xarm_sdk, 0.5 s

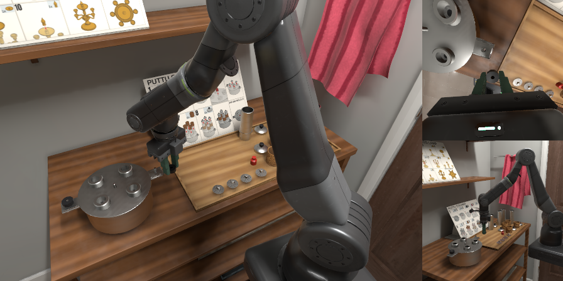R 448 244 144, 0 0 -100, 56 -83 0, 28. Base. Camera -124 322 703, 73 -27 -63, -35 -94 -1
arm.set_servo_cartesian([448.0, 243.9, 144.1, 180.0, 0.0, 33.8])
arm.set_gripper_position(215)
base.move(0.0, 0.0, 0.0)

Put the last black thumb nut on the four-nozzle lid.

arm.set_servo_cartesian([483.8, 287.9, 165.5, 179.9, 0.3, 45.7])
arm.set_gripper_position(117)
base.move(0.1, -0.1, 0.0)
